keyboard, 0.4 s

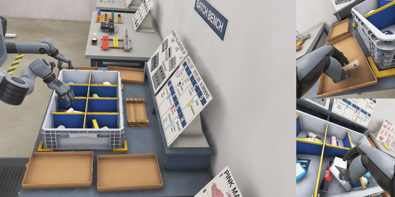R -356 841 1283, 5 99 15, 93 1 -37, 38, tips 17 20 123, 26 74 125, 6 74 124, -15 74 121. L -477 928 1754, 6 98 -17, -93 -1 -36, 18, tips 17 -29 123, 25 -63 125, 6 -64 124, -14 -63 121. Base. Camera 972, 5 52 85, 100 -9 0

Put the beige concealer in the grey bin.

R> d61 r34 s71 k7 q7 L> d19 r82 s9 q2 x15 thumb 0 3 2 index 0 -1 1 B 0 0 0.1
